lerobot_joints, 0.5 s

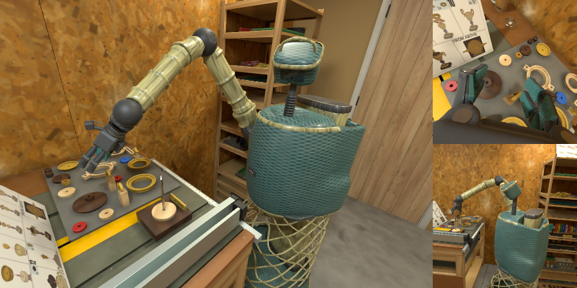R joints 149 6 33 100 -73 -51 94, 830 -44 1048, 58 -26 -77, -40 -92 0, 76. Torso joints 474. Base. Camera 658 668 1401, -34 -84 -41, -93 36 4
{"j1.pos": 148.9, "j2.pos": 5.5, "j3.pos": 33.4, "j4.pos": 99.9, "j5.pos": -72.8, "j6.pos": -50.5, "j7.pos": 93.8, "grip.pos": 68, "t1.pos": 474.0, "forward.pos": 0.0, "left.pos": 0.0, "turn_left.pos": 0.0}

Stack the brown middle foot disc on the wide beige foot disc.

{"j1.pos": 141.5, "j2.pos": 6.7, "j3.pos": 28.0, "j4.pos": 87.3, "j5.pos": -71.7, "j6.pos": -53.6, "j7.pos": 91.5, "grip.pos": 68, "t1.pos": 474.5, "forward.pos": 0.0, "left.pos": 0.0, "turn_left.pos": 0.0}
